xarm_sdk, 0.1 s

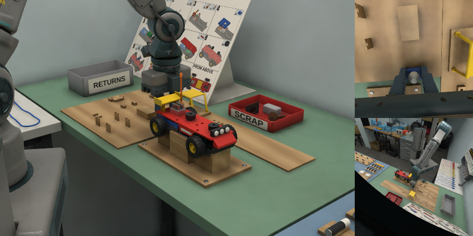R 321 -353 24, 0 1 -100, 52 -86 0, 27. Base. Camera -752 -260 476, 92 -10 -39, -11 -99 -1
arm.set_servo_cartesian([321.5, -353.1, 23.9, -179.7, -0.2, 31.2])
arm.set_gripper_position(209)
base.move(0.0, 0.0, 0.0)

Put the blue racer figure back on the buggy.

arm.set_servo_cartesian([321.5, -353.2, 25.3, -179.8, -0.2, 31.2])
arm.set_gripper_position(0)
base.move(-0.1, -0.2, 0.0)
